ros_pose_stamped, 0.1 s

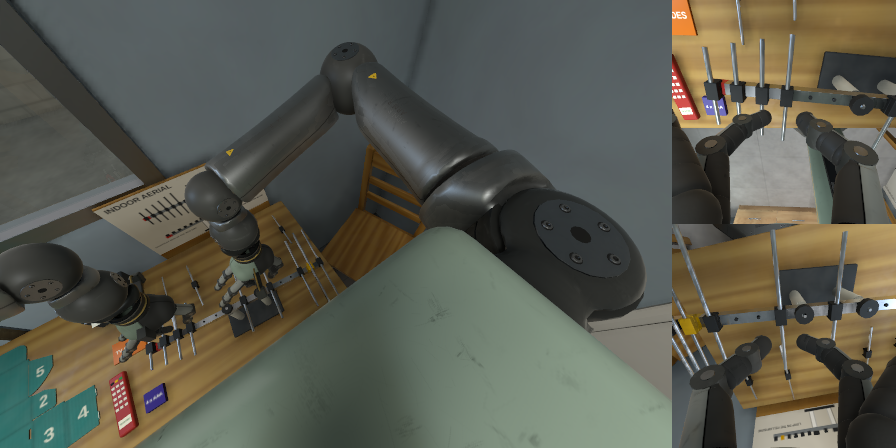R 382 -5 195, 1 6 -100, 12 99 6, 23, tips 0 -21 145, 23 102 129, 0 20 146, -23 103 129. L 408 215 178, 1 5 -100, -12 -99 -5, 23, tips 0 21 145, 23 -102 129, 0 -20 146, -23 -103 129. Base. Camera 112 -40 761, 43 -32 -84, -59 -81 0
right_pose: {position: {x: 0.3820, y: -0.0048, z: 0.1948}, orientation: {x: 0.059, y: 0.998, z: 0.032, w: 0.001}}
right_gripper: {position: 0.0233}
right_thumb: {thumb_x: 0.0000, thumb_y: -0.0212, thumb_z: 0.1453}
right_index: {index_x: 0.0230, index_y: 0.1025, index_z: 0.1289}
right_middle: {middle_x: 0.0000, middle_y: 0.0198, middle_z: 0.1463}
right_ring: {ring_x: -0.0230, ring_y: 0.1025, ring_z: 0.1288}
left_pose: {position: {x: 0.4080, y: 0.2146, z: 0.1782}, orientation: {x: -0.998, y: 0.059, z: -0.002, w: 0.024}}
left_gripper: {position: 0.0230}
left_thumb: {thumb_x: 0.0000, thumb_y: 0.0210, thumb_z: 0.1450}
left_index: {index_x: 0.0230, index_y: -0.1025, index_z: 0.1293}
left_middle: {middle_x: 0.0000, middle_y: -0.0197, middle_z: 0.1464}
left_ring: {ring_x: -0.0230, ring_y: -0.1027, ring_z: 0.1292}
base: {forward: 0.0000, left: 0.0000, turn_left: 0.000}

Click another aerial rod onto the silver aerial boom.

right_pose: {position: {x: 0.3817, y: -0.0052, z: 0.1948}, orientation: {x: 0.059, y: 0.998, z: 0.032, w: 0.001}}
right_gripper: {position: 0.0236}
right_thumb: {thumb_x: 0.0000, thumb_y: -0.0211, thumb_z: 0.1453}
right_index: {index_x: 0.0230, index_y: 0.1026, index_z: 0.1288}
right_middle: {middle_x: 0.0000, middle_y: 0.0199, middle_z: 0.1463}
right_ring: {ring_x: -0.0230, ring_y: 0.1026, ring_z: 0.1287}
left_pose: {position: {x: 0.4077, y: 0.2142, z: 0.1784}, orientation: {x: -0.998, y: 0.059, z: -0.003, w: 0.024}}
left_gripper: {position: 0.0238}
left_thumb: {thumb_x: 0.0000, thumb_y: 0.0209, thumb_z: 0.1451}
left_index: {index_x: 0.0230, index_y: -0.1023, index_z: 0.1295}
left_middle: {middle_x: 0.0000, middle_y: -0.0209, middle_z: 0.1464}
left_ring: {ring_x: -0.0230, ring_y: -0.1017, ring_z: 0.1299}
base: {forward: 0.0015, left: 0.0029, turn_left: -0.016}
